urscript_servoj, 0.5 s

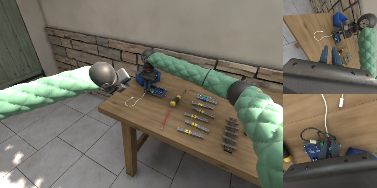R joints 72 43 -69 77 76 -94 -98, 924 -364 42, 0 1 -100, 78 63 1, 10. L joints 81 23 -81 113 -135 65 -78, 752 -178 198, 58 -50 -64, -9 -82 57, 13. Torso joints 519. Camera 144 -33 576, 77 -29 -57, -35 -94 0
servoj([1.2483, 0.7582, -1.2092, 1.3477, 1.3186, -1.6377, -1.7091]) # right
rq_move(232) # right
servoj([1.4078, 0.4075, -1.4174, 1.9750, -2.3579, 1.1317, -1.3699]) # left
rq_move(224) # left
set_torso([0.519])

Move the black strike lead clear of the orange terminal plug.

servoj([1.2474, 0.7601, -1.2088, 1.3510, 1.3130, -1.6325, -1.7083]) # right
rq_move(197) # right
